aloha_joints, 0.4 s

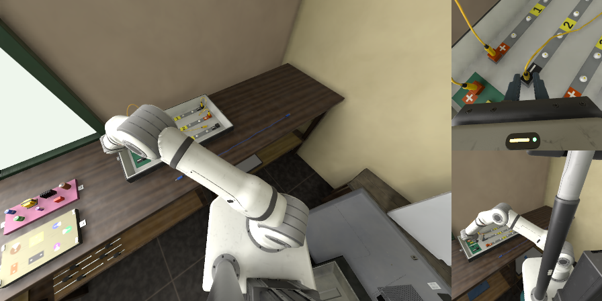R joints -68 57 75 -54 55 117, 453 571 36, 65 -16 -75, -24 -97 0, 23. Torso joints 474. Camera -7 153 686, 53 2 -85, 4 -100 0
[-1.182, 0.997, 1.313, -0.935, 0.957, 2.038, 0.21, 0.474]

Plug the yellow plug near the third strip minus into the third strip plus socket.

[-1.217, 0.940, 1.319, -0.885, 1.033, 1.889, 0.21, 0.474]
